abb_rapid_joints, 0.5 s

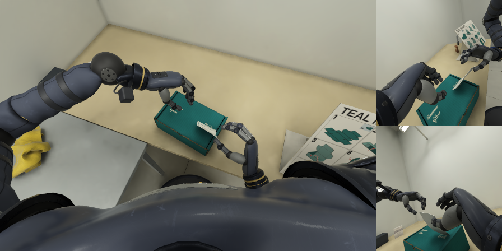R joints -14 60 -73 131 -115 -74 167, 269 -128 181, 72 69 -13, 58 -47 67, 34, tips 15 21 125, 21 70 126, 4 70 125, -13 70 122, -28 72 110. L joints 57 41 -68 120 88 -47 0, 377 -27 201, -24 -37 -90, -32 90 -29, 24, tips 15 -27 124, 21 -67 126, 4 -66 125, -12 -67 122, -27 -70 109. Torso joints 726. Base. Head -7 65. Camera 110 -7 615, 42 -5 -91, -12 -99 0
T_ROB_R: MoveAbsJ [-14.2,60.2,-72.8,131.4,-114.7,-74.0,167.3], vmax, fine, tool0;
T_ROB_R: g_MoveTo 33.5;
T_ROB_R: Set_thumb [15.2,21.4,124.8];
T_ROB_R: Set_index [20.6,69.9,125.6];
T_ROB_R: Set_middle [3.6,70.0,124.9];
T_ROB_R: Set_ring [-13.0,70.0,121.7];
T_ROB_R: Set_little [-27.9,72.5,109.7];
T_ROB_L: MoveAbsJ [56.6,41.2,-67.9,120.3,88.3,-47.0,-0.3], vmax, fine, tool0;
T_ROB_L: g_MoveTo 24.5;
T_ROB_L: Set_thumb [15.1,-27.0,123.9];
T_ROB_L: Set_index [20.6,-66.6,125.8];
T_ROB_L: Set_middle [4.2,-66.3,125.1];
T_ROB_L: Set_ring [-12.3,-67.1,121.8];
T_ROB_L: Set_little [-27.2,-70.0,109.0];
Set_torso [726.2];
Set_base [0.0,0.0,0.0];
Set_head [-6.9,65.0];

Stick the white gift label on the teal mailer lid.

T_ROB_R: MoveAbsJ [-14.2,60.1,-72.8,131.3,-114.7,-74.0,167.3], vmax, fine, tool0;
T_ROB_R: g_MoveTo 34.5;
T_ROB_R: Set_thumb [14.9,20.4,124.8];
T_ROB_R: Set_index [20.6,69.5,125.5];
T_ROB_R: Set_ring [-12.9,70.1,121.7];
T_ROB_R: Set_little [-27.9,72.1,109.7];
T_ROB_L: MoveAbsJ [46.9,47.5,-66.8,131.2,73.7,-34.7,25.2], vmax, fine, tool0;
T_ROB_L: g_MoveTo 24.2;
T_ROB_L: Set_thumb [15.2,-26.8,123.9];
T_ROB_L: Set_index [20.6,-66.5,125.8];
T_ROB_L: Set_middle [4.2,-65.9,124.7];
T_ROB_L: Set_ring [-12.4,-67.0,121.8];
T_ROB_L: Set_little [-27.2,-69.8,109.0];
